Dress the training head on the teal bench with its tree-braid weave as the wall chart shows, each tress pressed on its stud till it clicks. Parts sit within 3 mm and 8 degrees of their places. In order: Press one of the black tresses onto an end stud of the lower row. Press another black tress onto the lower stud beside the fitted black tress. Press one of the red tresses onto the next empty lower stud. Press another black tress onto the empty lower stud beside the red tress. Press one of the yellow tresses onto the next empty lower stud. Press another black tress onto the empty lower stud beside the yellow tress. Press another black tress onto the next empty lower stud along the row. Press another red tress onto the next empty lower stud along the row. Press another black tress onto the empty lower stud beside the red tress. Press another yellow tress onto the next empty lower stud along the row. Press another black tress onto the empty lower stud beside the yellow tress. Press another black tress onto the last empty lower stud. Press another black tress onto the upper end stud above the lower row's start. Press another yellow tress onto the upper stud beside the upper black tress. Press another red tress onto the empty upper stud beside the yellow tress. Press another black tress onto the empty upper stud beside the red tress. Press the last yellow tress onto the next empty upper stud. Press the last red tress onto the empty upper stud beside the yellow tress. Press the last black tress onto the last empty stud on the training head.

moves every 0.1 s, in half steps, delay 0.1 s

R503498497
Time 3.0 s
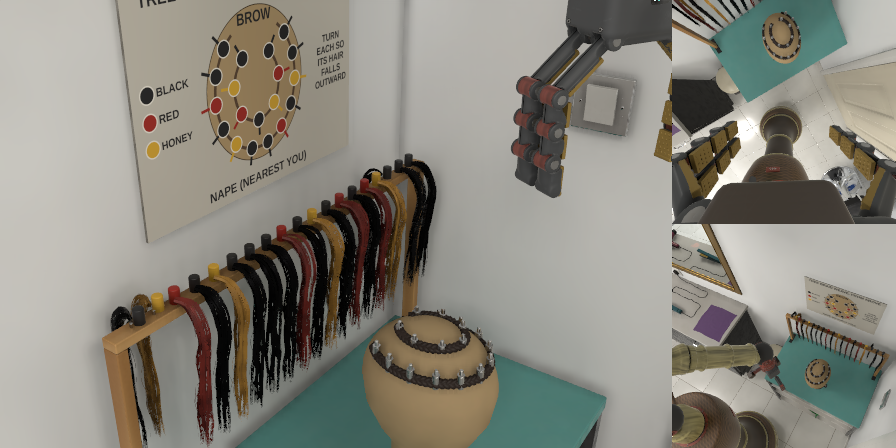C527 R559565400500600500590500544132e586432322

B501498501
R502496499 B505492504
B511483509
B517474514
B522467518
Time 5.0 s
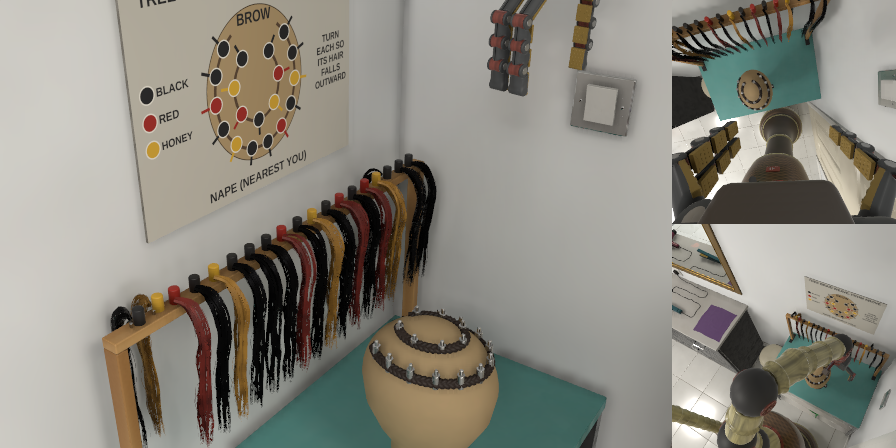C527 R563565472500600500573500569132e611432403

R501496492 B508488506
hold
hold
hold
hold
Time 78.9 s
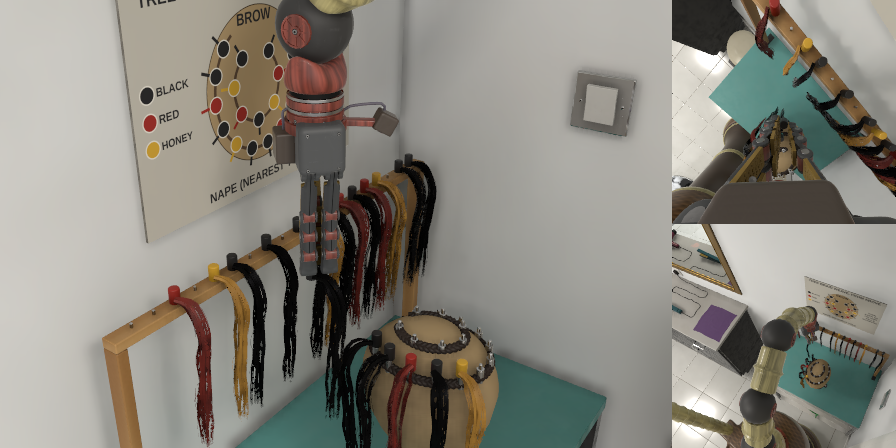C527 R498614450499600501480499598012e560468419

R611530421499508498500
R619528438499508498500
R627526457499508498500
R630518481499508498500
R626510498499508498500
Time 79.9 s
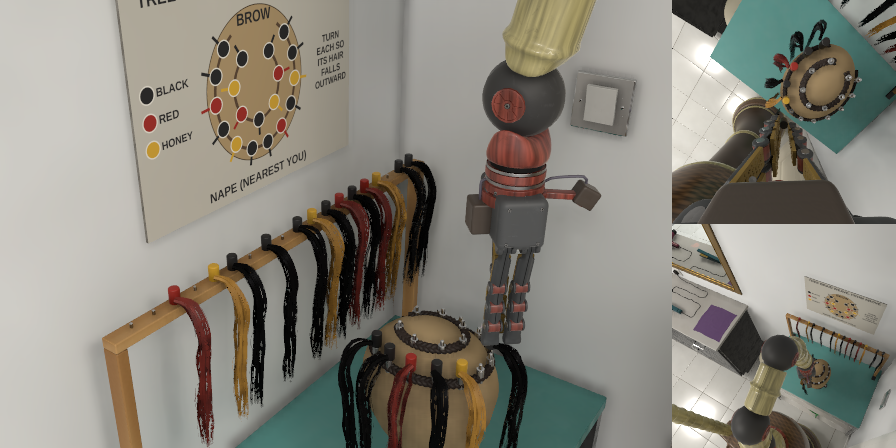C527 R549630439500600500492500600012e577461419

R493532517
R494520508501502502500
R498510504
R503504500
hold
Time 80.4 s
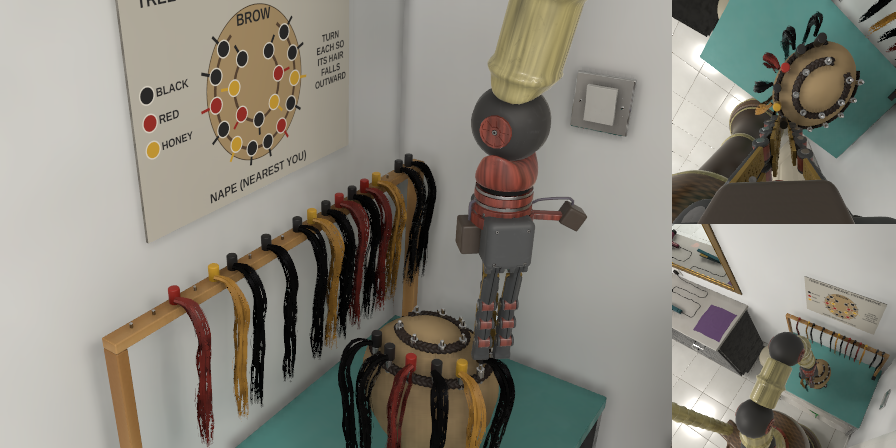C527 R547637442500600500493500600012e573468424

R503500500
R501502502
R501506502
R503506500
R503504500
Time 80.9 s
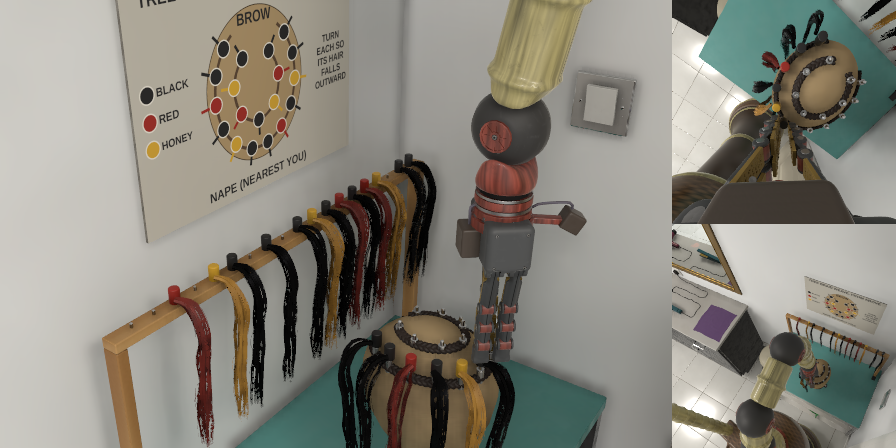C527 R547638442500600500493500600012e572469424

hold
hold
hold
hold
hold
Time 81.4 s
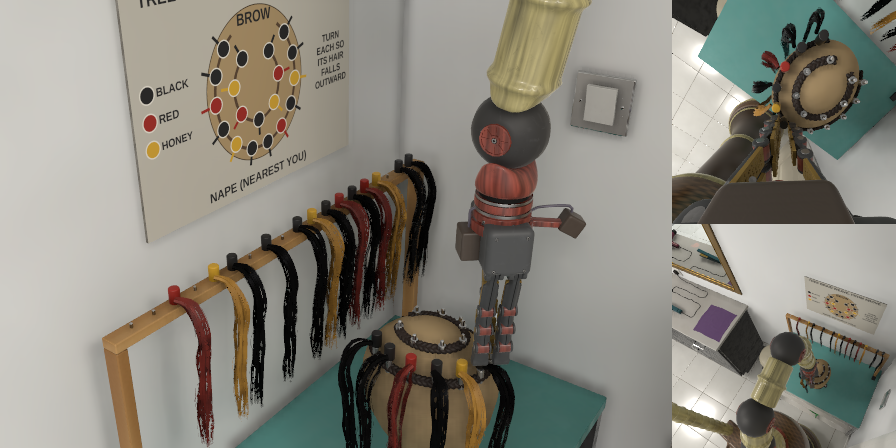C527 R547639442500600500493500600012e572470425

hold
hold
hold
hold
hold
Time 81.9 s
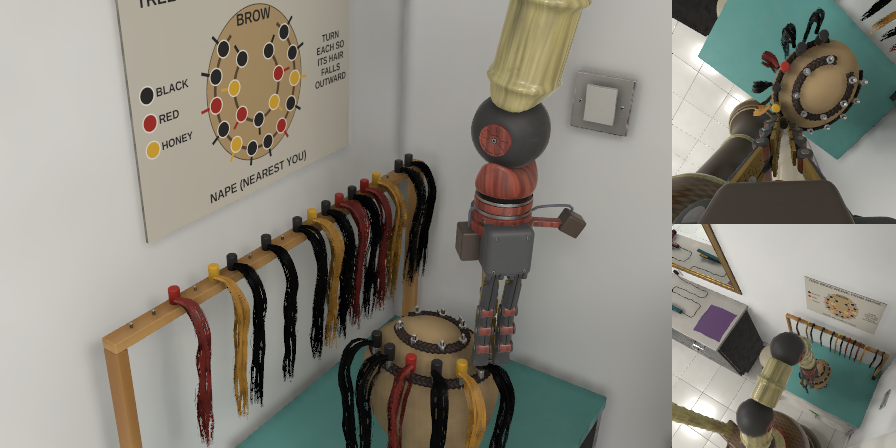C527 R547639442500600500493500600012e572470425

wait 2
R504502499
R504508499
R506512500
R504512502
R506512500
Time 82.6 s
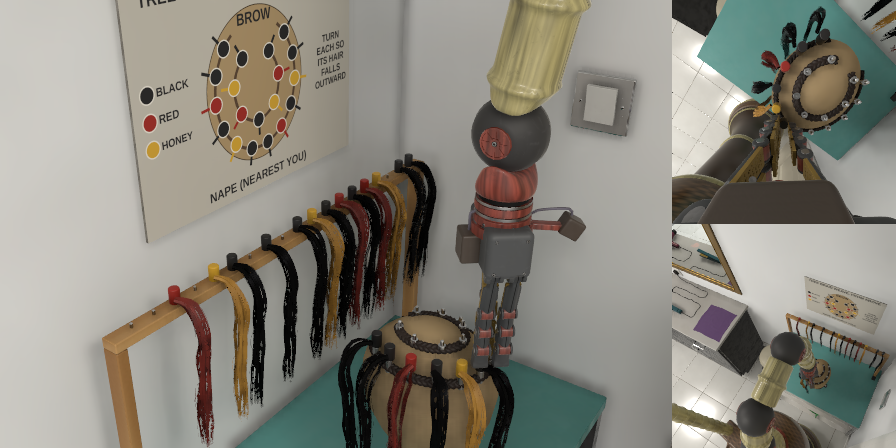C527 R547640442500600500493500600012e571471425

hold
R506504500
R506498500
R506494500
R506490500
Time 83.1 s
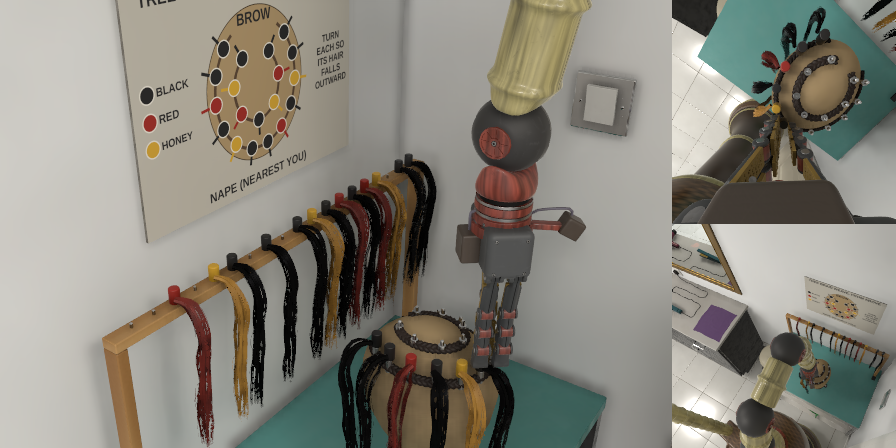C527 R547640442500600500493500600012e571471425

hold
hold
R504496499
hold
hold
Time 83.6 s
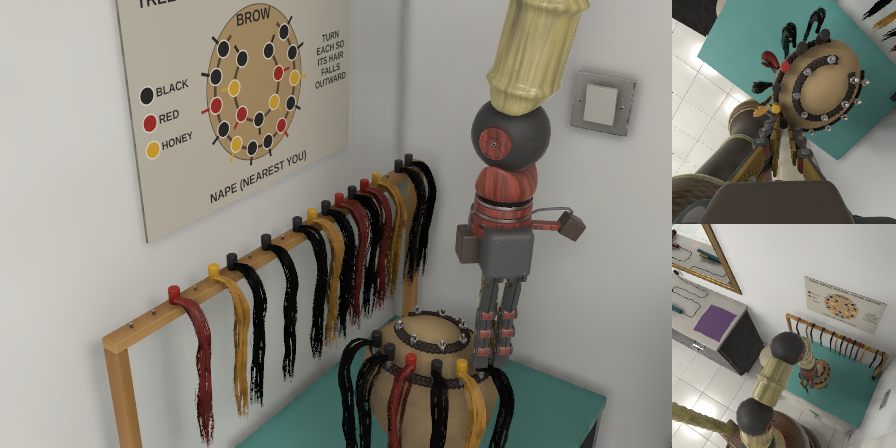C527 R547640442500600500493500600012e572470425

hold
R503498500
hold
hold
hold
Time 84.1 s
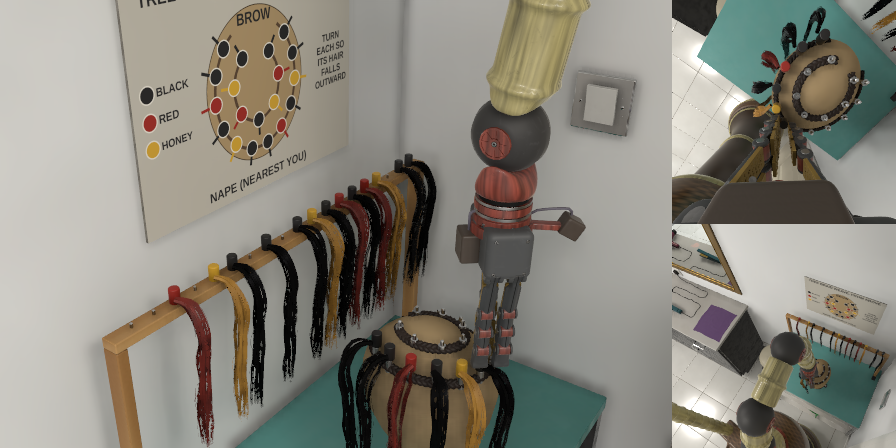C527 R547640442500600500493500600012e571471425

R503498500500500500510
R503498500500500500505
hold
hold
hold
hold
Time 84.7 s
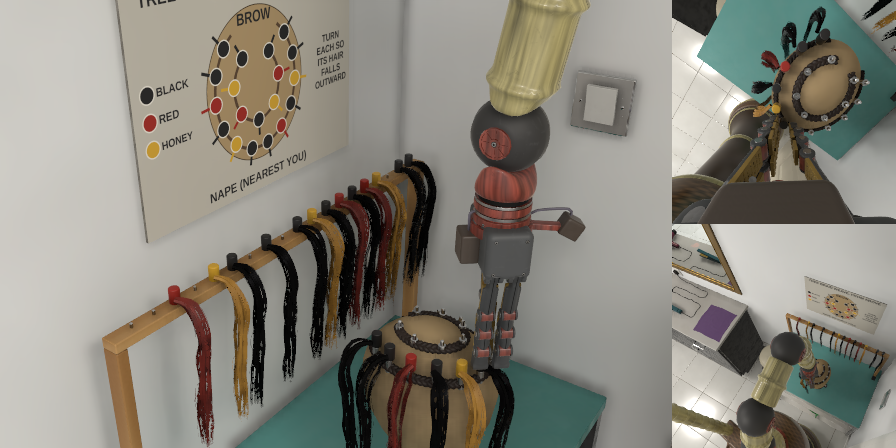C527 R547640442500600500493500600019e571471425

hold
hold
R503494500
R503486500
R504474502
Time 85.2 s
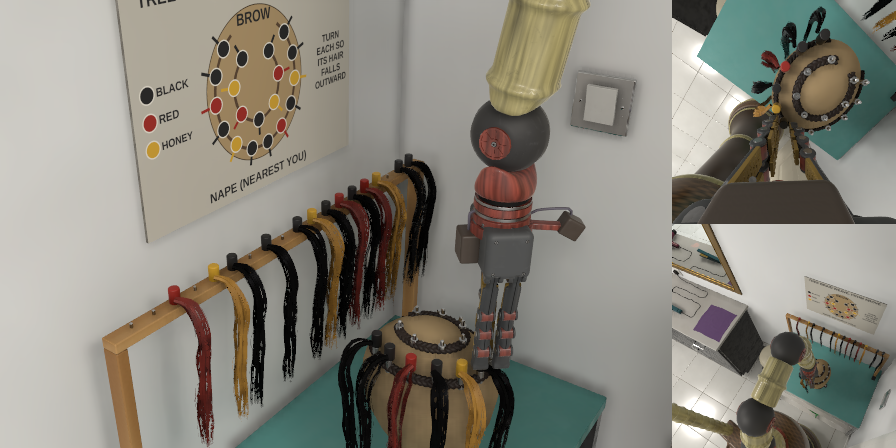C527 R547640442500600500493500600017e571471425

R504460502
R498448507500498500503
R483438526
R464438547500496500500
R444446573500494500500
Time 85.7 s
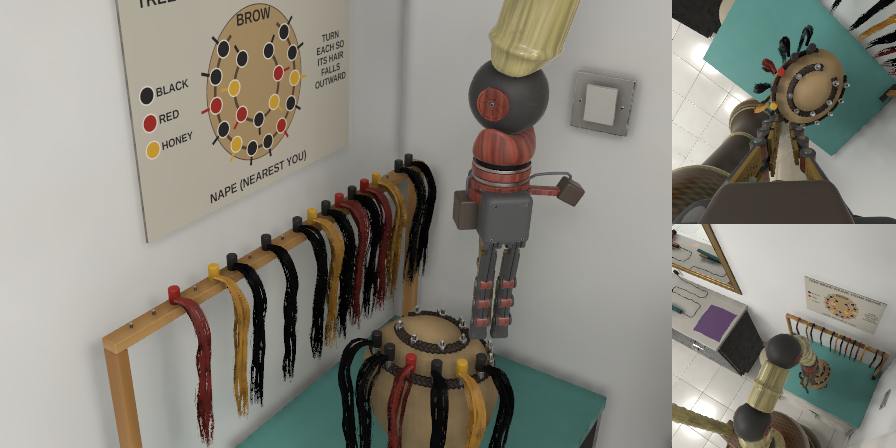C527 R545628445500600501492499600017e576463422

R432458592499492498500
R421464604500492500500
R418464607500492500500
R418460607501492502500
R418458607501490502500
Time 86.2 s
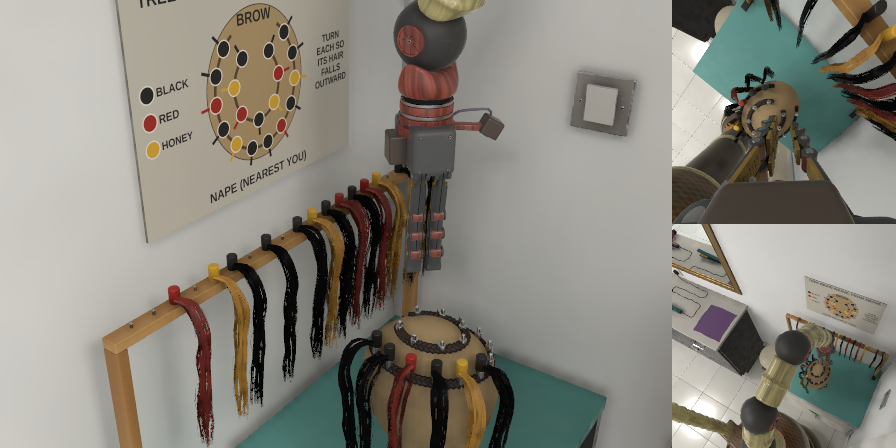C527 R526618469500600500485501599020e574464429

R422462606501490502500
R424466601501492502500
R430474593501494502500
R440484580501494502500
R455496561
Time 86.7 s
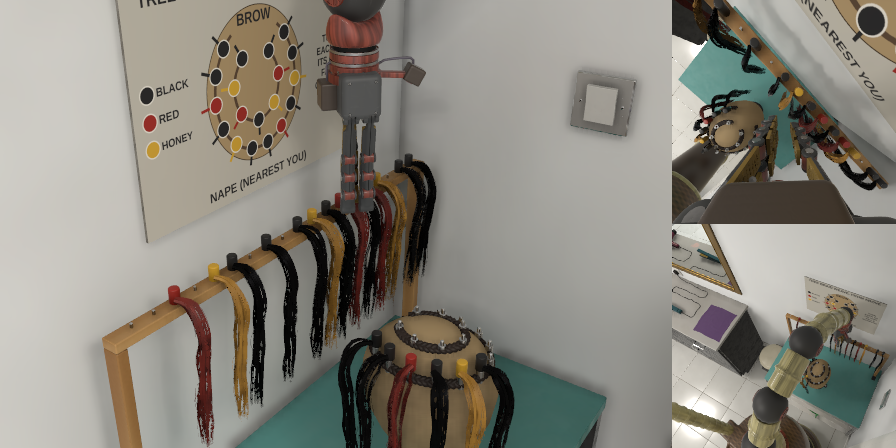C527 R506610494500600499478501598020e567473439

R469502543
R483502526
R495500512
R500498503
hold
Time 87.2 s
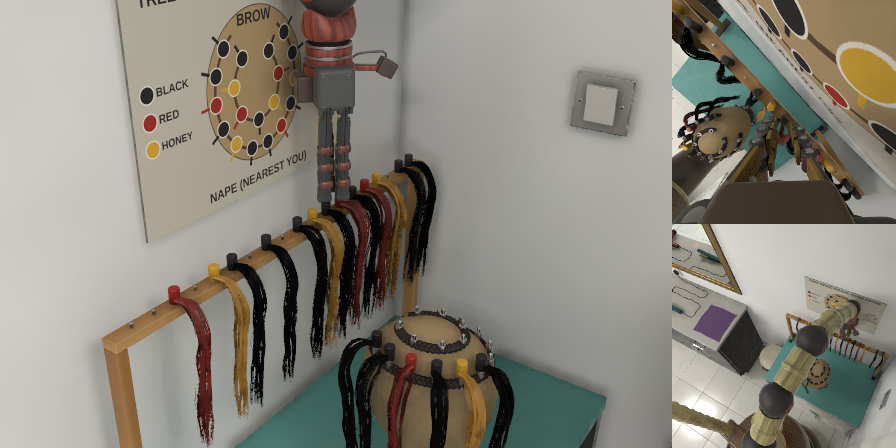C527 R499611502500600500477501597020e563481445

hold
hold
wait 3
R506500500
R504504502
R503510500
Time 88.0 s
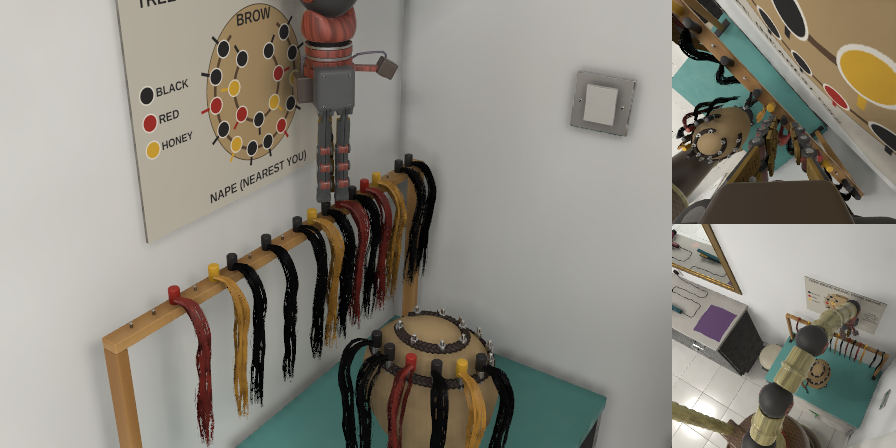C527 R499611502500600500477500597020e563481445

R503510500
R504510499
R504508499
R504506499
hold
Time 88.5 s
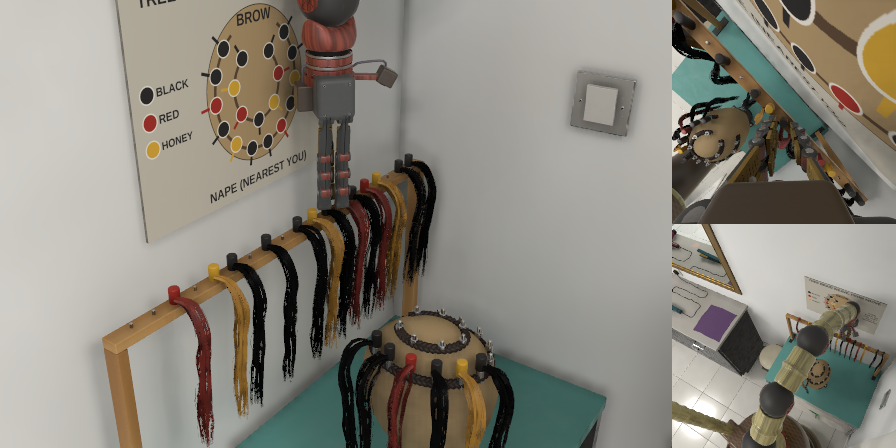C527 R499615502500600500477500597020e563483445

R503498500
R503496500500500500480
hold
hold
hold
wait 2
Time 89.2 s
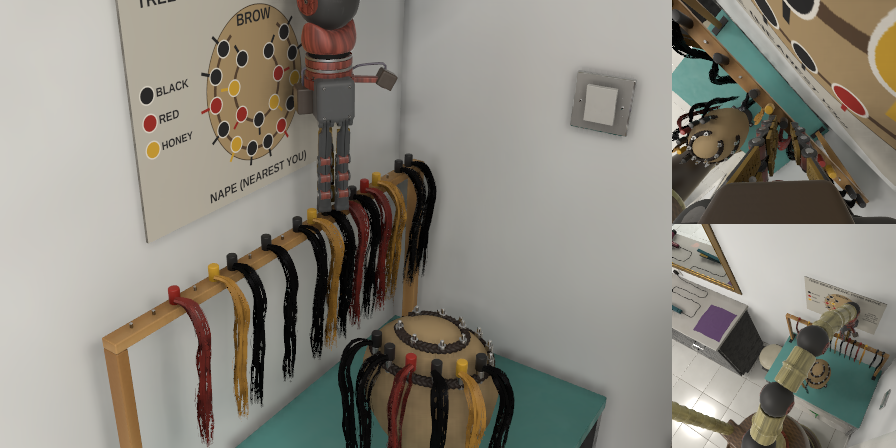C527 R499615502500600500477500597018e562484445

hold
hold
hold
hold
hold
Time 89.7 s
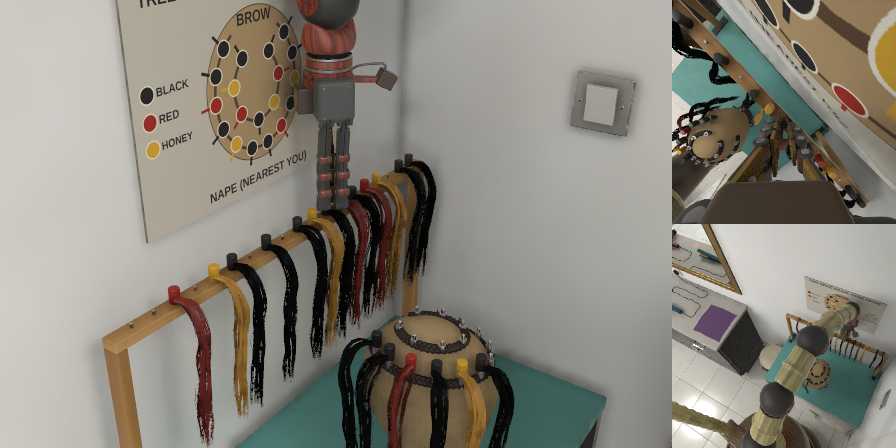C527 R499615503500600500477500597012e562484445

hold
R504490499
R504484499
R509472495
R519466488
